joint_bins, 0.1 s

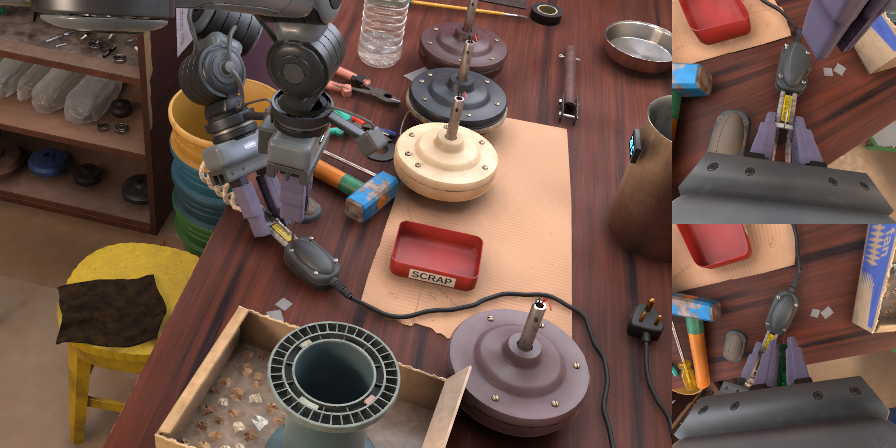R joints 97 -4 -117 79 -64 12 -4, 474 52 106, 0 0 -100, -4 -100 0, 13. L joints 68 48 -116 118 -7 -41 -93, 431 103 21, 52 -37 -77, -58 -81 0, 25. Torso joints 487. Camera 642 -720 782, -11 74 -66, 97 23 9

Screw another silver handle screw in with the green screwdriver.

125 131 133 129 124 124 166 1 128 128 128 129 127 128 129 0 127
